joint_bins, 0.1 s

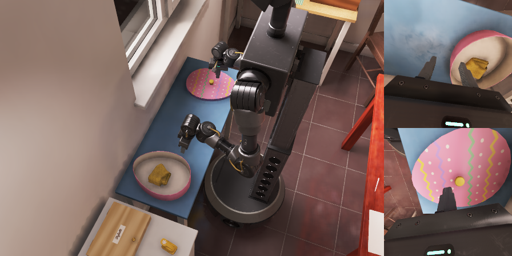R joints -10 5 -6 111 23 -101 61, 339 -287 102, 0 0 -100, 97 23 0, 0. L joints -16 9 -13 123 16 -98 0, 327 250 140, 14 1 -99, 0 100 1, 56. Torso joints 938. Base. Camera -29 1034 1610, 21 -51 -84, -93 -37 0

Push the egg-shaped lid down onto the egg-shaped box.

131 128 127 125 130 129 135 93 128 128 128 128 128 128 128 129 128 128 128 128
